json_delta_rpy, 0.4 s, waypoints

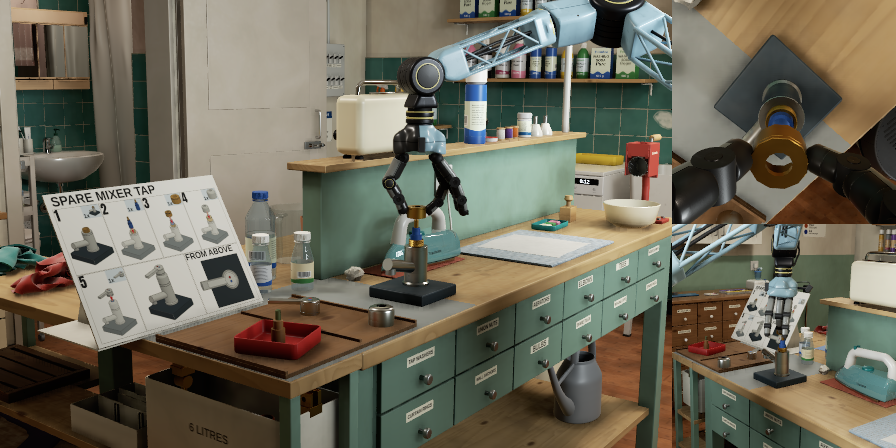R 730 247 202, 0 0 -100, -74 -67 0, 34, tips 0 -33 175, 30 95 176, 0 24 177, -30 95 176. Camera -391 1740 482, 66 -73 -17, -74 -67 0

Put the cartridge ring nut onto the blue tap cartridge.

{"arm": {"position": {"x": -0.2, "y": -1.3, "z": -20.1}, "rotation": {"roll": 0.2, "pitch": 0.9, "yaw": 0.0}, "grip": 0.13, "thumb": {"thumb_x": 0.0, "thumb_y": 20.4, "thumb_z": -6.8}, "index": {"index_x": 0.0, "index_y": -0.4, "index_z": 0.2}, "middle": {"middle_x": 0.0, "middle_y": -31.1, "middle_z": -13.0}, "ring": {"ring_x": 0.0, "ring_y": -0.3, "ring_z": 0.1}}}
